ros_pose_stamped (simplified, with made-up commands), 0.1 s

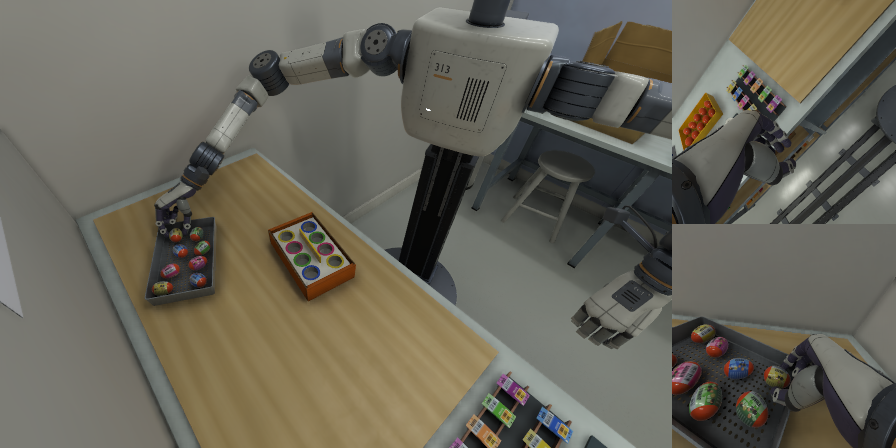R 605 -555 35, 40 26 -88, 77 -61 17, 16, tips 15 24 125, 15 67 126, 6 44 73, -10 41 66, -22 39 60. L 392 399 138, -27 16 -95, -82 48 31, 18, tips 15 -30 124, 21 -63 126, 4 -63 125, -13 -64 122, -28 -66 109. Base. Camera 897 130 688, -61 -35 -71, -52 86 2
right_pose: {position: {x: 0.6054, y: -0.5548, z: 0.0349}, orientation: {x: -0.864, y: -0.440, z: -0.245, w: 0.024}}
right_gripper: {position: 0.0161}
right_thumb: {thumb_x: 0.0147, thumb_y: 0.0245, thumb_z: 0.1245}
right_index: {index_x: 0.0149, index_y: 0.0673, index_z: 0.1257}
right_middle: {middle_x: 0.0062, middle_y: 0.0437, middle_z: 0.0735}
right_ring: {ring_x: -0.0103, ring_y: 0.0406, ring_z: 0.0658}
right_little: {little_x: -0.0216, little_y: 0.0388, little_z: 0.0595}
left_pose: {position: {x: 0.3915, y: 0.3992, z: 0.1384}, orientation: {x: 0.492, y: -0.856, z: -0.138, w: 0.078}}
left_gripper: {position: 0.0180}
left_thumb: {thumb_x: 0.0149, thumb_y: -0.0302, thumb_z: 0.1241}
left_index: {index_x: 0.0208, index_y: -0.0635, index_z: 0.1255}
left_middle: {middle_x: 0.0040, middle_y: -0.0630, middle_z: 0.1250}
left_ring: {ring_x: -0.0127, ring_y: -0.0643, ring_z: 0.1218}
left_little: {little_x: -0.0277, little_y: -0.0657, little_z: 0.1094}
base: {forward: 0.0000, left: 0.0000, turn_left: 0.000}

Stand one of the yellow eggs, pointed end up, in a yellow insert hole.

right_pose: {position: {x: 0.6054, y: -0.5550, z: 0.0348}, orientation: {x: -0.864, y: -0.440, z: -0.245, w: 0.024}}
right_gripper: {position: 0.0011}
right_thumb: {thumb_x: 0.0157, thumb_y: 0.0335, thumb_z: 0.1225}
right_index: {index_x: 0.0159, index_y: 0.0583, index_z: 0.1237}
right_middle: {middle_x: 0.0062, middle_y: 0.0437, middle_z: 0.0708}
right_ring: {ring_x: -0.0103, ring_y: 0.0406, ring_z: 0.0633}
right_little: {little_x: -0.0206, little_y: 0.0398, little_z: 0.0565}
left_pose: {position: {x: 0.3916, y: 0.3991, z: 0.1384}, orientation: {x: 0.492, y: -0.856, z: -0.138, w: 0.078}}
left_gripper: {position: 0.0181}
left_thumb: {thumb_x: 0.0149, thumb_y: -0.0303, thumb_z: 0.1241}
left_index: {index_x: 0.0209, index_y: -0.0634, index_z: 0.1255}
left_middle: {middle_x: 0.0040, middle_y: -0.0625, middle_z: 0.1246}
left_ring: {ring_x: -0.0128, ring_y: -0.0639, ring_z: 0.1215}
base: {forward: 0.0001, left: 0.0001, turn_left: 0.000}
